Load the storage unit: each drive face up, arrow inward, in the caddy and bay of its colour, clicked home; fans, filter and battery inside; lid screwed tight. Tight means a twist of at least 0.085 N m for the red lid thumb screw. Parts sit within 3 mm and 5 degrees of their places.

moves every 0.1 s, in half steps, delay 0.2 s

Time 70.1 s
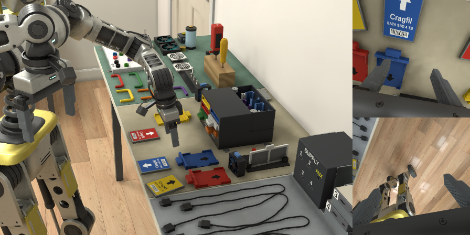C530 R436633466500600500449500414110e368593448 L496716583513599504472500596071e468666650

L461538463
L483540484499500504500
L495526497
hold
hold
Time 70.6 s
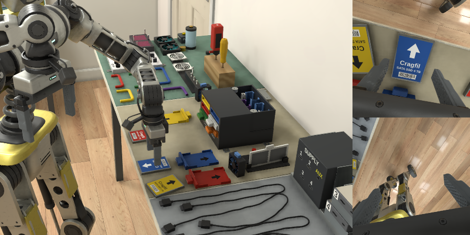C530 R436633466500600500449500414110e368593448 L483725571501600501471500596076e466673641

hold
hold
hold
L502498499
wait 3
L499512498
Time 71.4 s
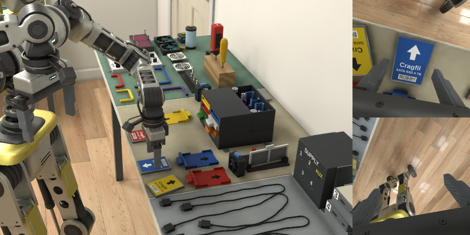C530 R436633466500600500449501414110e368593448 L483726571500600500471500596076e466674641

L499526498
L499530498499500502500
L498524501
L498518501500500500500
L501510502
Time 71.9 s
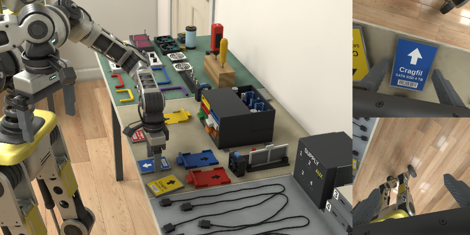C530 R436633466500600500449501414110e368593448 L483731571499600500471500596076e465675641

L502504499
hold
L500500500
L500500500500500500480
hold
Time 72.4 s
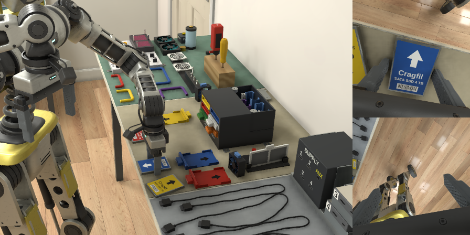C530 R436633466500600500449501414110e368593448 L483733571500600500471500596076e465676641

hold
hold
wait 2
L500478500
L502456501500506500500
L513446503500530500500
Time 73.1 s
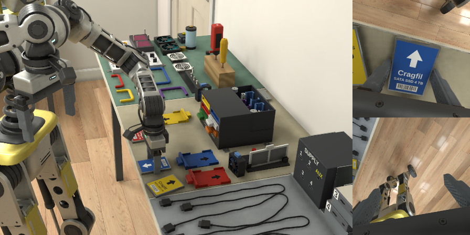C530 R436633466500600500449501414110e368593448 L483732571500600500471500596068e465676641

L522448506500556500500
L529466507500574500500
L531488508500580500500
L534498509500582500500
L534500509500584500500
